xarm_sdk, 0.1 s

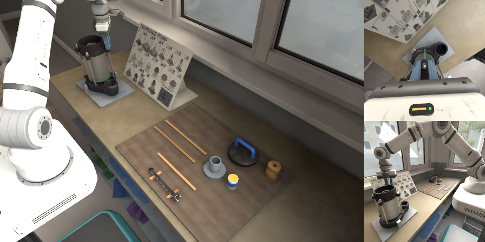R 545 437 237, 0 1 -100, -62 -78 -1, 18. Base. Camera 45 -650 809, 49 55 -68, 74 -67 -1
arm.set_servo_cartesian([544.8, 437.2, 237.5, -179.5, 0.1, -38.4])
arm.set_gripper_position(137)
base.move(0.0, 0.0, 0.0)

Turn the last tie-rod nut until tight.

arm.set_servo_cartesian([545.7, 439.5, 237.2, -179.5, 0.1, -13.9])
arm.set_gripper_position(68)
base.move(-0.1, 0.0, 0.0)
